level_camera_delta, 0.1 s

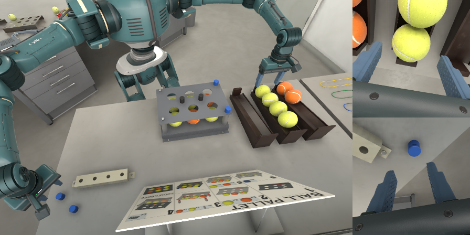R -439 546 149, -24 96 17, -54 1 -84, 44. L 386 523 595, 0 100 0, -99 -1 -13, 79. Base. Camera 626, -4 79 62, 100 6 0

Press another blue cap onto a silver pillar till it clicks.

R492518496500500501500 L500500500 B500500500
